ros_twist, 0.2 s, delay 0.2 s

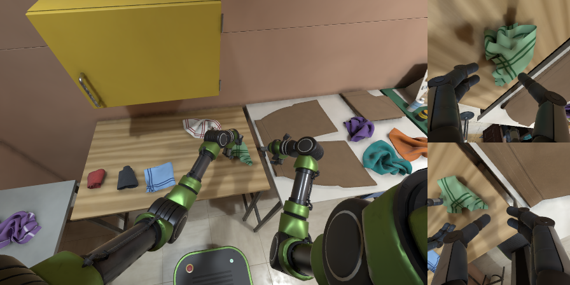R 504 -337 907, 25 4 -97, -59 -78 -19, 28, tips 0 -23 146, 12 22 147, -12 22 147. L 601 -198 864, 8 -27 -96, 62 -74 26, 67, tips 0 42 146, 12 -42 147, -12 -41 146. Base. Head -9 54. Camera 105 -13 1654, 57 -9 -82, -15 -99 0

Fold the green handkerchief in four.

right_twist: {linear: {x: 0.000, y: 0.000, z: 0.000}, angular: {x: 0.00, y: 0.00, z: 0.00}}
right_gripper: {position: 0.028}
right_thumb: {thumb_x: 0.000, thumb_y: 0.000, thumb_z: 0.000}
right_index: {index_x: 0.000, index_y: 0.000, index_z: 0.000}
right_middle: {middle_x: 0.000, middle_y: 0.000, middle_z: 0.000}
left_twist: {linear: {x: 0.001, y: -0.002, z: -0.006}, angular: {x: -0.12, y: 0.01, z: 0.17}}
left_gripper: {position: 0.052}
left_thumb: {thumb_x: 0.000, thumb_y: -0.015, thumb_z: 0.000}
left_index: {index_x: 0.000, index_y: 0.014, index_z: 0.000}
left_middle: {middle_x: 0.000, middle_y: 0.014, middle_z: 0.000}
cmd_vel: {linear: {x: 0.000, y: 0.000}, angular: {z: 0.00}}
head: {pan: 0.00, tilt: 0.00}
